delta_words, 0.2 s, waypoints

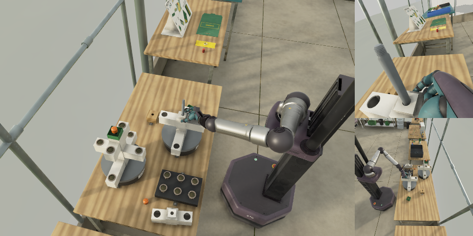R 61 1101 904, -75 64 18, 25 2 97, 35, tips 15 13 125, 15 80 125, 6 45 63, -10 43 56, -22 41 51. Base. Camera 1359, 2 78 63, 100 -2 0

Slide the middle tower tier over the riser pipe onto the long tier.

R right 0 ccw 1 close 14t501519498i501481497m500500500r500500500l501499501 B501500500
